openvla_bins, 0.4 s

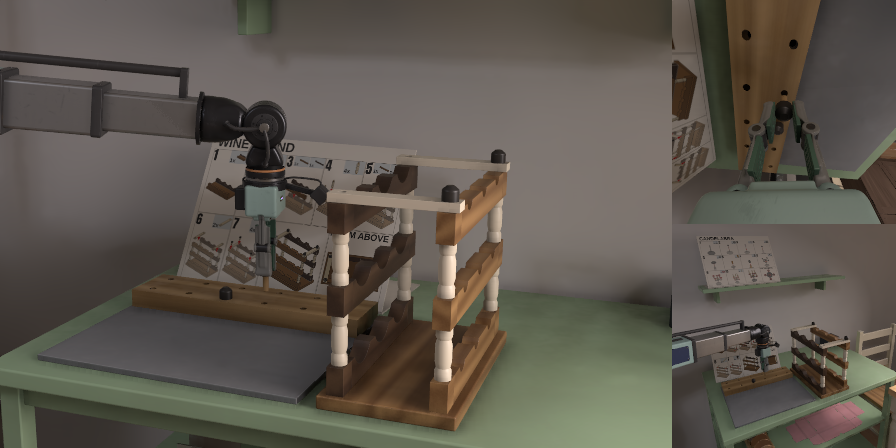R -114 65 1583, -1 97 23, -16 23 -96, 20. Camera 1336, 1 -97 -23

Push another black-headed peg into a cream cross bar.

160 68 110 128 124 127 0
